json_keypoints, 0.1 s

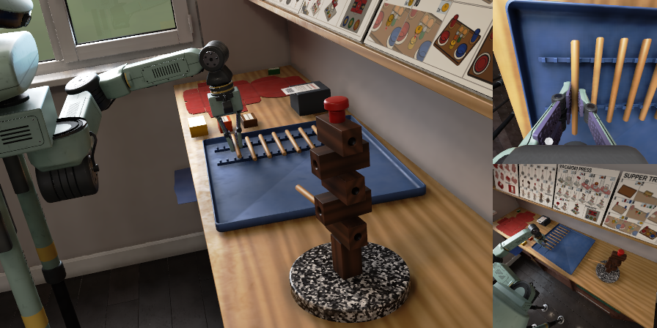R 642 228 45, 8 -1 -100, 99 -12 8, 10. Base. Camera 384 -1121 564, 19 90 -39, 96 -26 -13
{"arm": {"points": [631.8, 229.5, 164.6, 626.6, 230.2, 43.8, 656.6, 226.5, 46.3]}, "base": [0.0, 0.0, 0.000]}

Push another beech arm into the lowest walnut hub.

{"arm": {"points": [628.6, 191.1, 183.7, 627.5, 192.5, 63.3, 647.6, 189.9, 64.8]}, "base": [0.0, 0.1, 0.000]}
